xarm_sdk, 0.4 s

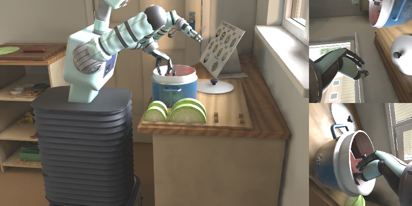R 387 2 138, 2 -38 -93, 100 5 0, 13, tips 12 26 105, 18 52 105, 3 52 106. L 540 260 244, 77 0 -64, -22 94 -25, 20, tips 13 -23 104, 17 -56 106, 3 -56 106. Base. Camera 578 -1464 589, -15 92 -37, 99 15 -3
right.set_servo_cartesian([386.6, 2.4, 137.7, 180.0, 22.1, 92.6])
right.set_gripper_position(134)
right.move_thumb(12.0, 26.3, 105.0)
right.move_index(17.6, 51.6, 105.5)
right.move_middle(3.4, 51.6, 105.7)
left.set_servo_cartesian([539.6, 260.2, 244.3, -158.3, 46.5, -151.0])
left.set_gripper_position(211)
left.move_thumb(12.6, -23.0, 104.2)
left.move_index(17.3, -55.8, 105.6)
left.move_middle(3.4, -55.5, 105.7)
base.move(0.0, 0.0, 0.0)

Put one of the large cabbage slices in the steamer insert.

right.set_servo_cartesian([386.4, 2.6, 183.2, 180.0, 22.1, 92.6])
right.set_gripper_position(137)
right.move_thumb(12.1, 26.2, 105.0)
right.move_middle(3.4, 51.7, 105.7)
left.set_servo_cartesian([539.6, 259.9, 244.2, -158.4, 46.5, -151.1])
left.move_thumb(12.8, -22.2, 104.0)
base.move(0.1, -0.1, 0.0)
